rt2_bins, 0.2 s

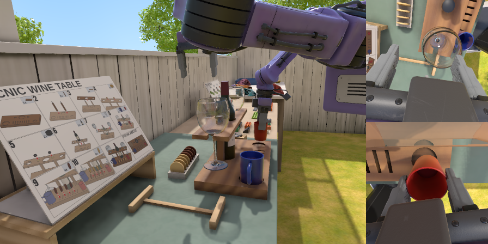R 457 -86 878, 7 5 -100, 63 -78 0, 56. L 431 298 1124, 10 -19 -98, -87 -50 0, 84. Base. Camera -105 809 1153, 75 -62 -24, -64 -76 -5

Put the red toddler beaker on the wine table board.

0 128 129 128 128 128 128 111 128 128 128 128 128 128 27 128 128 128
